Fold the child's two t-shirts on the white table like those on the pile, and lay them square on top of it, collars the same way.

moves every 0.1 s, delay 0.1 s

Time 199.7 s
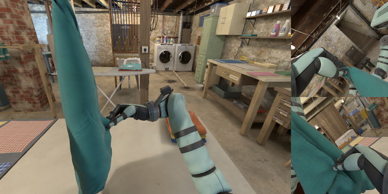C524 R482552317448509415415500553000t513535606i518542606m504541607e552591287 L471487310550586495414550509000t515468605i519457606m505460605e435520278 E497509

R511495503506503498500e512493505 L499500501500492499500e493511504
R513494504507503498500 L499500502500490499500
R514494504508503497500 L499501502501489500500e491511503
R515493504508504497500 L498501502501489500500
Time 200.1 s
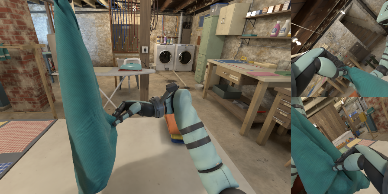C524 R487551319445519419417498556000t513535606i518542606m504541607e557588289 L471487312551586502414551497000t515468605i519457606m505460605e431525280 E497509

R515492504508504497500 L498501502500488499500
R515491504509504497500 L499501502500488499500
R516491504509504497500 L499501503500488499500
R517490504509504497500 L498501503500487499500
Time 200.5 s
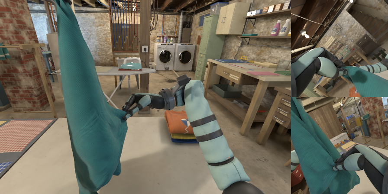C525 R493548321441532426421494561000t513535606i518542606m504541607e562585290 L470488314551585512417552481000t515468605i519457606m505460605e429530281 E497509

R517490504510504497500 L498501503500486499500
R517489504510505497500 L498502503500486499500
R517488503510505496500 L498502503501487499500
R517488503511505496500 L498502503501487500500
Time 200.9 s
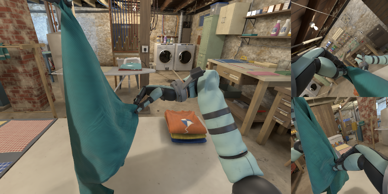C525 R500544324438546437425488565000t513535606i518542606m504541607e568581292 L469490317548584523424554464000t514468605i519457606m505460605e426534282 E497509

R518487502511506496500 L499502503500487500500e500509502
R519485502511507495500 L498502503500487499500
R520484502512508495500 L498502503501488499500
R520483501512508495500 L498503504501488499500
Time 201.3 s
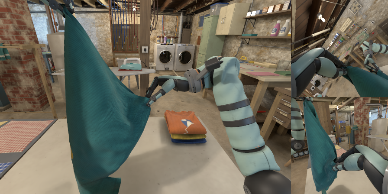C524 R508539327435560453431481570000t513535606i518542606m504541607e575576292 L468492319544584533433555450000t514468605i519457606m505460605e425538283 E497509

R520482502512508495500 L498503504501488499500
R519480502512509495500 L498503504501488499500e503508503
R519479501512509495500 L498503504501488500500e502508502
R518480501512508495500 L498502503501488500500e499506501
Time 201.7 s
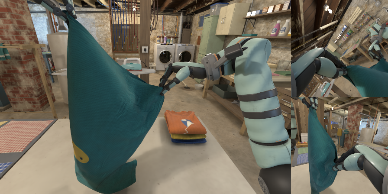C524 R517532329436572474439473574000t513536606i518542606m504541607e581570292 L466494322538583541444556439000t514468605i519457606m505460605e424541283 E497509

R516480500513508494500 L498502503501488499500
R513480500512508494500 L498503503501488499500
R511479500512508495500 L498502503501488499500
R510480499511509495500 L498502502501490500500
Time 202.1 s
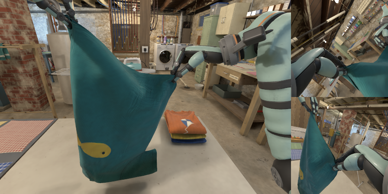C524 R523524330440580496446463576000t513536606i518542606m504541607e585563292 L465495324531582549457558431000t514468605i519457606m505460605e423542283 E497509

R508481499510510494500 L498501502500493500500
R508482499509510493500 L498501502500495500500
R507482499509509494500 L498501502500495500500
R506482499509509494500e498487500 L499501502500495500500
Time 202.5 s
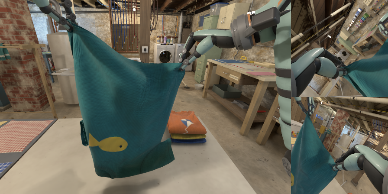C524 R527516331449584516453457577000t513536606i518542606m504541607e587556291 L464496326526582552463558427000t514468605i519457606m505460605e422543283 E497509

R506482499508510494500e497487500 L499501502500495500500
R505482499508509494500 L499501502500495500500
R504483499508508494500 L499501501500495500500e504505502
R503484498508508495500 L499501501500495500500
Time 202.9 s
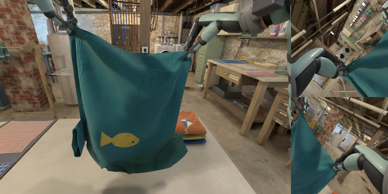C524 R530509332460586533460451578000t513536606i518543606m504541607e587549291 L464498328522582554469558424000t514468605i519457606m505460605e423544284 E497509

R503484498508508495500 L499501501500495500500
R502484498507508495500 L499500501500495500500
R501484498507508495500 L499500500500496500500
R501486498507507495500 L499500500501496500500
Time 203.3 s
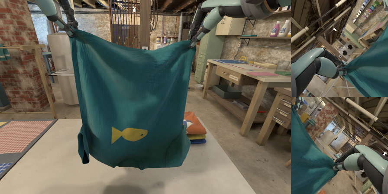C524 R531503333471584546465446576000t513536606i518543606m504541607e586544290 L463499329518582555475558422000t514468605i519457606m505460605e423544284 E497509

R500487498506506496500 L499500500501497500500
R500491498504504498500 L500500499500498500500
hold
L500498498
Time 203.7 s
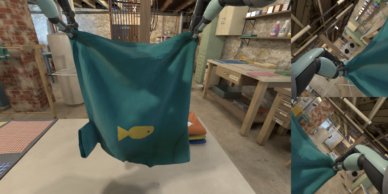C524 R532500333477582553468442575000t513536606i518543606m504540607e586541290 L463500330516581556477558422000t514468605i519457606m505460605e423544284 E497509

hold
hold
hold
hold
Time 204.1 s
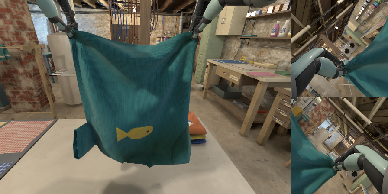C524 R532500333477582553468442575000t513536606i518543606m504540607e586541290 L463499330516581556477558422000t514468605i519457606m505460605e422544284 E497509

hold
hold
hold
hold
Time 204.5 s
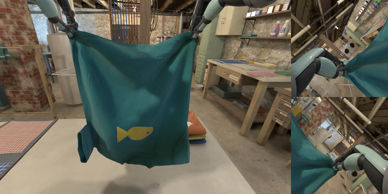C524 R532500333477582553468442575000t513536606i518543606m504540607e586541290 L463499330516581556477558422000t514468605i519457606m505460605e422544284 E497509

hold
hold
hold
hold
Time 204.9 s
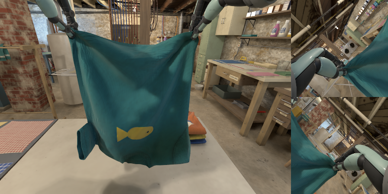C524 R532500333477582553468442575000t513536606i518543606m504540607e586541290 L463499330516581556477558422000t514468605i519457606m505460605e423544284 E497509

hold
B503506500
B508516500
B515528500
